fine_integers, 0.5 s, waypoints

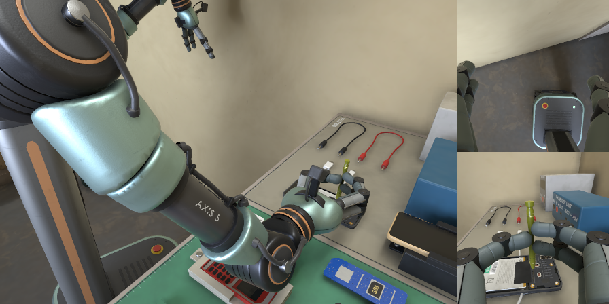R 331 -481 88, 97 23 -1, 23 -97 2, 0, tips 0 -10 130, 12 6 131, -12 7 131. L 440 241 161, 37 0 -93, 0 -100 0, 126, tips 0 75 145, 12 -74 147, -12 -74 147. Base. Camera -73 -733 398, 47 72 -51, 84 -54 0
33088,-48135,8757,-21117,-2614,-21049,0,0,-979,13012,1151,642,13127,-1151,667,13124,43984,24091,16087,-30807,7,-5929,12610,0,7515,14544,1152,-7409,14653,-1151,-7409,14653,0,0,0

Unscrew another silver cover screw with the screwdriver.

32663,-48476,8847,-24778,7533,-24641,0,0,641,12100,1151,-1152,11633,-1151,-1234,11513,43917,24183,16086,-30814,5,-5934,12610,0,7515,14544,1151,-7410,14652,-1152,-7410,14652,-2,0,3
